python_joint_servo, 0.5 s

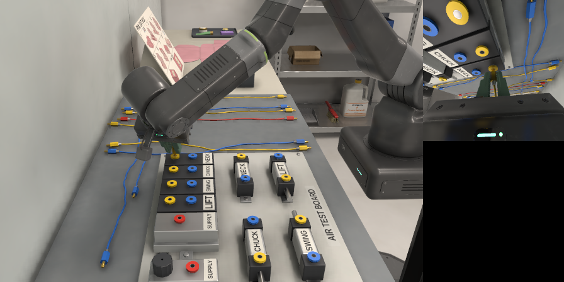R joints -25 60 61 -27 84 138, 640 101 89, -14 -56 -82, 97 -24 0, 12. Torso joints 454. Base. Camera 571 898 524, -2 -88 -47, -100 2 0
arm.servo_j([-0.444, 1.047, 1.057, -0.468, 1.467, 2.410])
arm.gripper.move(0.012)
torso.move(0.454)
base.move(0.000, 0.000, 0.000)

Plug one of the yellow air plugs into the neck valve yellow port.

arm.servo_j([-0.443, 1.067, 1.056, -0.464, 1.450, 2.416])
arm.gripper.move(0.000)
